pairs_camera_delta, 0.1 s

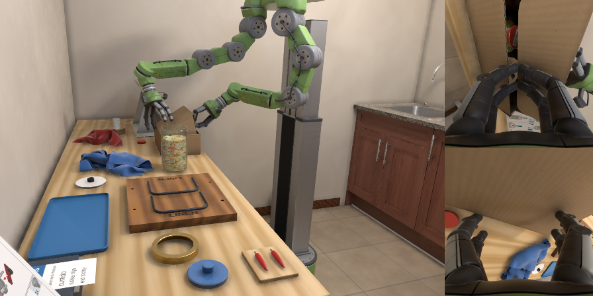R -294 -117 1592, 29 96 -1, 70 -21 -69, 122, tips 18 -69 146, 18 69 147, -18 69 147, -18 -69 147. L -138 -119 1633, -80 60 -8, -53 -75 -39, 0, tips 18 5 145, 18 -6 147, -18 -7 146, -18 5 146. Base. Camera 460, 2 -96 -28

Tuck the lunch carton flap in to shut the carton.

R: position x=+4 y=+3 z=+2 rotation rx=+1.8 ry=-1.9 rz=+1.2 grip=-1 thumb thumb_x=+1 thumb_y=+2 thumb_z=+0 index index_x=+0 index_y=+0 index_z=+0 middle middle_x=+0 middle_y=+0 middle_z=+0 ring ring_x=+0 ring_y=+0 ring_z=+0 | L: position x=+0 y=+1 z=+0 rotation rx=+0.0 ry=+0.1 rz=+0.0 thumb thumb_x=+0 thumb_y=+0 thumb_z=-1 index index_x=+0 index_y=+5 index_z=-2 middle middle_x=+0 middle_y=+4 middle_z=-1 ring ring_x=+0 ring_y=-3 ring_z=-2 | base forward=+0 left=+0 turn_left=+0.0
